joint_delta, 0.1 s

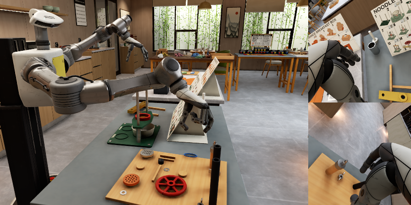R joints 54 73 -47 90 48 -80 53, 710 -569 168, -8 -20 -98, 88 -47 3, 33, tips 14 18 127, 16 86 129, 7 48 77, -11 43 71. L joints 99 76 -66 112 -95 84 -120, 552 199 334, 0 0 -100, -100 0 0, 104, tips 9 10 133, 25 -112 135, 6 -113 135, -11 -113 131. Torso joints 599. Base. Camera 470 -1282 492, 12 95 -29, 99 -13 -1

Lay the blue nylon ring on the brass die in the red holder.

R490461475522448478540506t499494500i500503500m500499503r500500501 B500500500
